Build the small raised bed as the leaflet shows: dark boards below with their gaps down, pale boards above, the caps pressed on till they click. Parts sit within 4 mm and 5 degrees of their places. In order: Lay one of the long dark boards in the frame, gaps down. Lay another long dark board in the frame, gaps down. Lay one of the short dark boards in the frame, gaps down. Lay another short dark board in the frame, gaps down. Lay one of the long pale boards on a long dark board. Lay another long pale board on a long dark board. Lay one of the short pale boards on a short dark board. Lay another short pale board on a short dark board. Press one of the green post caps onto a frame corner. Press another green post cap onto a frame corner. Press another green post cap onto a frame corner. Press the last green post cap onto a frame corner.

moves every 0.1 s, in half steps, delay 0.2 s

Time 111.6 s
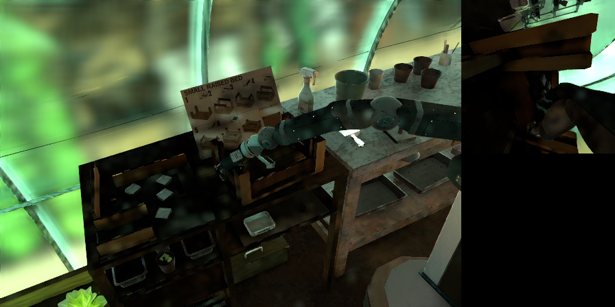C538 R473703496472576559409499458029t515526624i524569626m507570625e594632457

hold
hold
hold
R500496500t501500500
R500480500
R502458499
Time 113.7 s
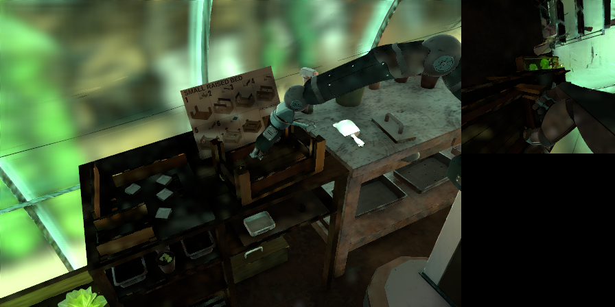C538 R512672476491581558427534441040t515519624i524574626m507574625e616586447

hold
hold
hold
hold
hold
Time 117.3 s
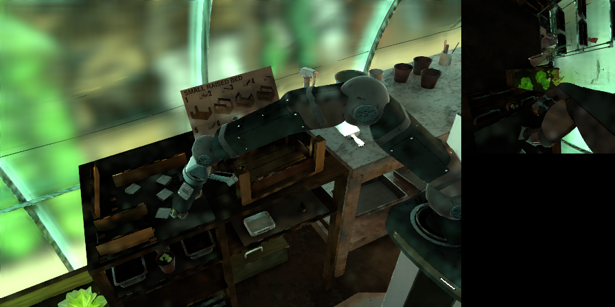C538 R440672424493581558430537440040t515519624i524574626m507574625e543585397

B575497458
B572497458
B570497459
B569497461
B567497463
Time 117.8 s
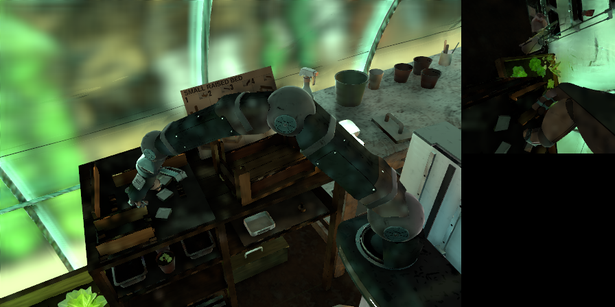C538 R411672439502581558421537451040t515519624i524574626m507574625e507585395

B563498465
B559498467
B554498468
B550498471
B546498475
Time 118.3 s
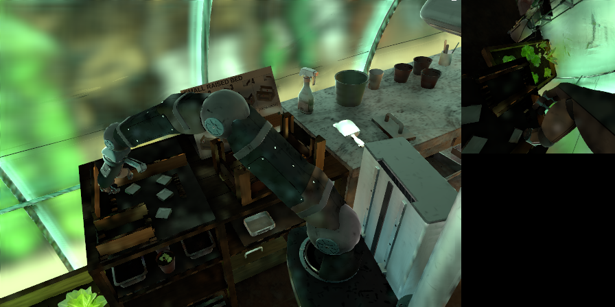C538 R388672454510581558415537463040t515519624i524574626m507574625e478585398

R500500500 B541499478
B535499481
B529499484
R502498499 B523499487
B517499491
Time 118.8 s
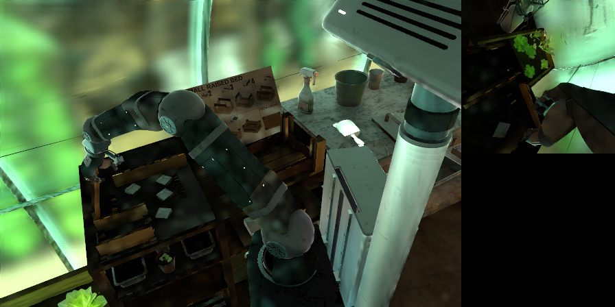C538 R375672465515581557412537469040t515519624i524574626m507574625e459585403

B511499494
hold
hold
hold
hold
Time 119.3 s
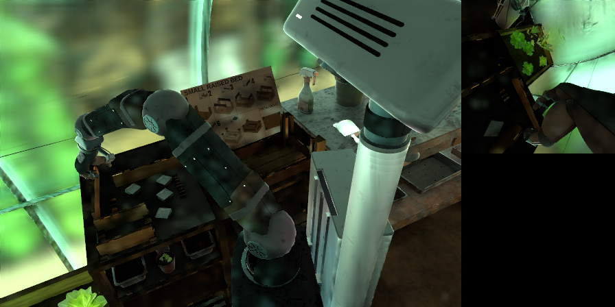C538 R370672468516581556412537471040t515519624i524574626m507574625e454585403

hold
hold
hold
hold
hold
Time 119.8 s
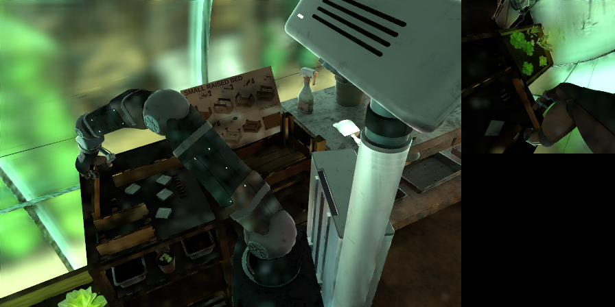C538 R371672468516581556412537471040t515519624i524574626m507574625e455585403

R488510507 B500500500
R474520518501500502500
R454536533
R443546540502500503500
R436554544
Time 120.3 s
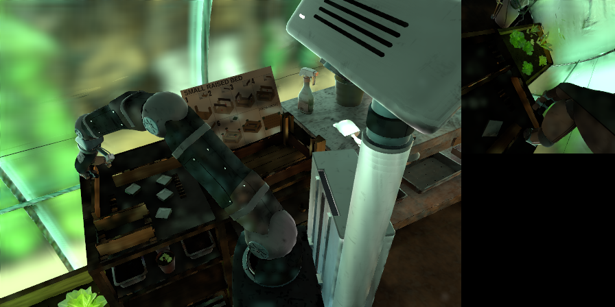C538 R366676472515581556411537472040t515519624i524574626m507574625e450591407

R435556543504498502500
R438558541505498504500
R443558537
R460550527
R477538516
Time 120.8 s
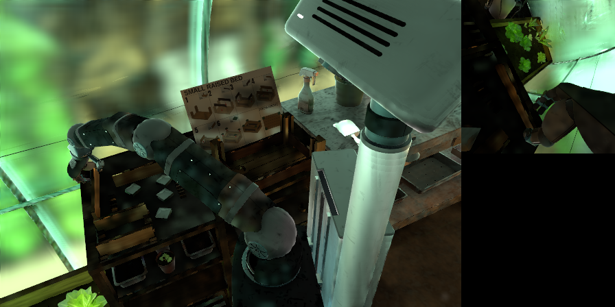C538 R351689482514580558411535472040t515519624i524574626m507574625e438616415

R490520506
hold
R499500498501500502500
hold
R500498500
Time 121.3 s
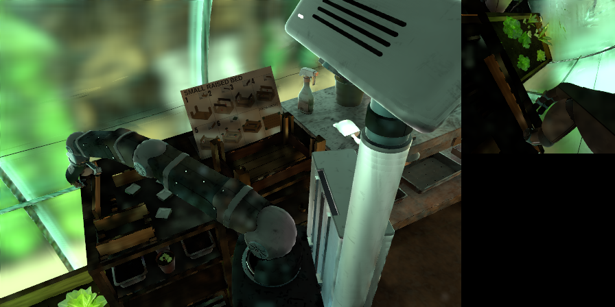C538 R346696485513580558411535472040t515519624i524574626m507574625e435624417

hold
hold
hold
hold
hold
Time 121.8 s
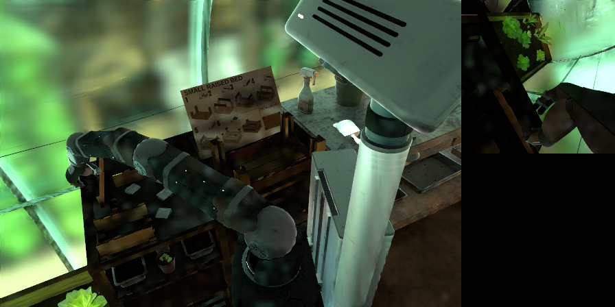C538 R346696485513580558410535472040t515519624i524574626m507574625e435624417

R499500498
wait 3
R505492504499504503500t500503500i500498500m500499500
R511484507496510505500t500508499i499495499m500497499
R522484512494520509500t500503500i500497500m500499500
R532492518491530512500t500508498i500495499m500496499
R537494522489534516500t500497501i500501500m500500501
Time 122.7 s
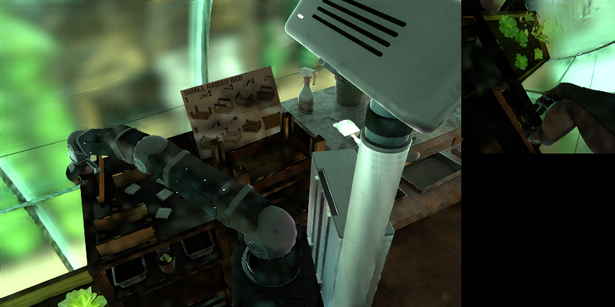C538 R349693487515583554406529481032t515524624i524571625m507572624e437620417

R537496522489534516500i500502500
R536496520488532515500
R536498520488532515500
R537496522489532516500
R540496523489532516500
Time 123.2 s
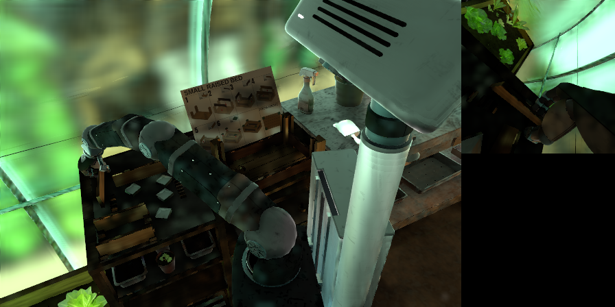C538 R359693492517590540401515509035t515522625i524572625m507572625e443611419

R539498521489532516500
R537498522490532518500
R537498522490532518500
R539498521489532516500
R540498520489530516500
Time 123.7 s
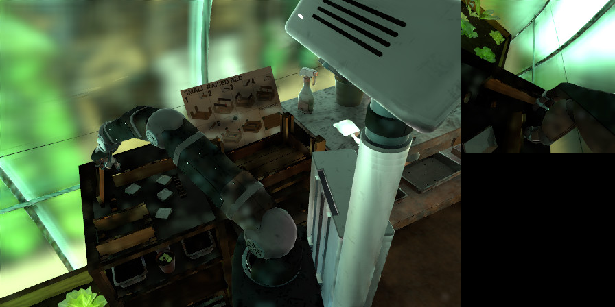C538 R369692497512596526407501537035t515522625i524572625m507572625e449605421

R539498521490530518500
R540498523490532518500
R540498523490532518500
R541500521491530520500
R540500520491530520500
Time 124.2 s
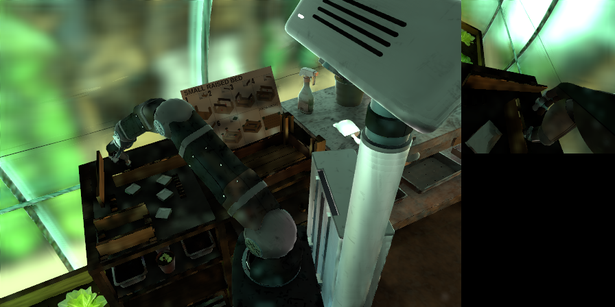C538 R379692502501599515422492562035t515522625i524572625m507572625e455600422

R540498520489530521500
R539500521489530521500
R541502521491530520500
R541504521491530520500
R540508520491530520500
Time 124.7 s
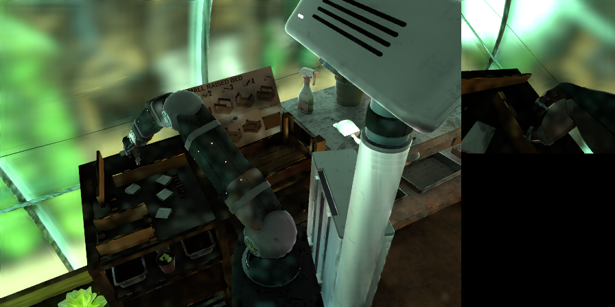C538 R388692507486599507445486582035t515522625i524572625m507572625e460596424

R539512518491528520500
R530518514493522516500
R521522511495514510500
R510516505498506504500
hold
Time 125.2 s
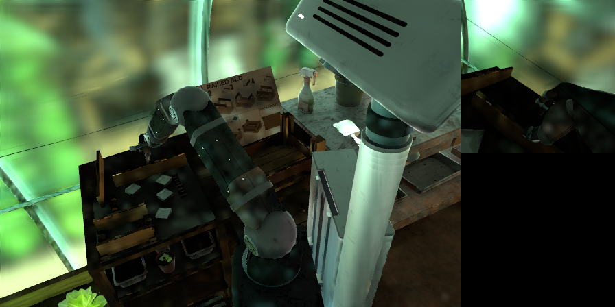C538 R395696510473596505465485593035t515522625i524572625m507572625e463596426

hold
hold
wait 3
R500516500t500506500i500496500m500495500
R501532497501500502500
R499536498i500496500m500495500
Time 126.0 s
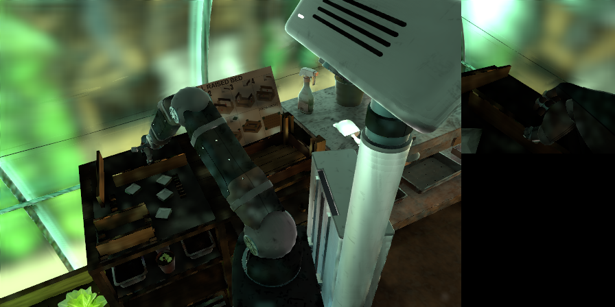C538 R396699511473596505465485592030t515524625i524570625m507569625e463597427

R500530500t500502499i500499500m500499500
R500528500t500508498i500497499m500497499
R500526500t500503500i500499500m500499500
R500516500t500507499i500497500m500496499
Rt501510497i499495499m499494498
